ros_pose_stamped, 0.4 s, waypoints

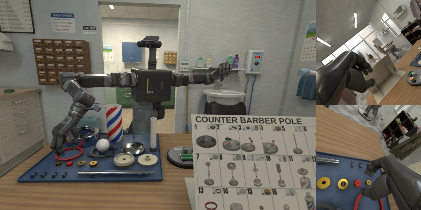R 427 -565 75, 1 0 -100, 58 -81 0, 36, tips 15 21 125, 24 72 125, 7 72 125, -10 40 66, -21 39 59. L 441 267 366, 48 -51 -71, -39 60 -69, 16, tips 15 -31 124, 21 -62 125, 4 -62 126, -12 -62 122, -28 -65 109. Base. Camera 1103 -506 397, -87 45 -22, 46 89 2
right_pose: {position: {x: 0.4273, y: -0.5653, z: 0.0748}, orientation: {x: 0.952, y: 0.305, z: 0.002, w: 0.002}}
right_gripper: {position: 0.0356}
right_thumb: {thumb_x: 0.0149, thumb_y: 0.0214, thumb_z: 0.1248}
right_index: {index_x: 0.0238, index_y: 0.0716, index_z: 0.1252}
right_middle: {middle_x: 0.0068, middle_y: 0.0724, middle_z: 0.1251}
right_ring: {ring_x: -0.0098, ring_y: 0.0401, ring_z: 0.0663}
right_little: {little_x: -0.0211, little_y: 0.0394, little_z: 0.0592}
left_pose: {position: {x: 0.4413, y: 0.2672, z: 0.3662}, orientation: {x: -0.286, y: 0.880, z: -0.342, w: 0.162}}
left_gripper: {position: 0.0157}
left_thumb: {thumb_x: 0.0152, thumb_y: -0.0314, thumb_z: 0.1244}
left_index: {index_x: 0.0209, index_y: -0.0620, index_z: 0.1254}
left_middle: {middle_x: 0.0041, middle_y: -0.0623, middle_z: 0.1257}
left_ring: {ring_x: -0.0124, ring_y: -0.0623, ring_z: 0.1217}
left_little: {little_x: -0.0277, little_y: -0.0651, little_z: 0.1094}
base: {forward: 0.0000, left: 0.0000, turn_left: 0.000}

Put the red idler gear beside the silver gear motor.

right_pose: {position: {x: 0.4285, y: -0.5665, z: 0.0203}, orientation: {x: 0.954, y: 0.301, z: -0.003, w: -0.001}}
right_gripper: {position: 0.0362}
right_thumb: {thumb_x: 0.0150, thumb_y: 0.0214, thumb_z: 0.1248}
right_index: {index_x: 0.0239, index_y: 0.0715, index_z: 0.1252}
right_ring: {ring_x: -0.0106, ring_y: 0.0402, ring_z: 0.0659}
right_little: {little_x: -0.0209, little_y: 0.0399, little_z: 0.0585}
left_pose: {position: {x: 0.4417, y: 0.2671, z: 0.3661}, orientation: {x: -0.286, y: 0.880, z: -0.342, w: 0.162}}
left_gripper: {position: 0.0158}
left_index: {index_x: 0.0209, index_y: -0.0625, index_z: 0.1256}
left_middle: {middle_x: 0.0041, middle_y: -0.0625, middle_z: 0.1258}
left_ring: {ring_x: -0.0124, ring_y: -0.0622, ring_z: 0.1218}
left_little: {little_x: -0.0277, little_y: -0.0654, little_z: 0.1095}
